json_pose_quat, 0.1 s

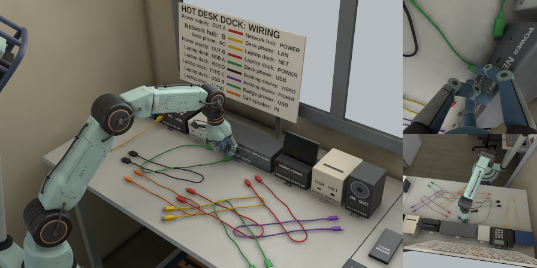R 607 -164 44, 14 -3 -99, 96 -23 14, 31, tips 0 28 102, 18 10 147, -18 11 146. Base. Camera -504 -1129 1179, 59 56 -58, 65 -75 -7
{"arm": {"position": [0.607, -0.164, 0.044], "rotation": [0.056, 0.782, 0.619, 0.043], "gripper": 0.031, "thumb": [0.000, 0.028, 0.102], "index": [0.018, 0.010, 0.147], "middle": [-0.018, 0.011, 0.146]}, "base": [0.000, 0.000, 0.000]}

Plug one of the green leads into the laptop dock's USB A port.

{"arm": {"position": [0.607, -0.165, 0.039]}}
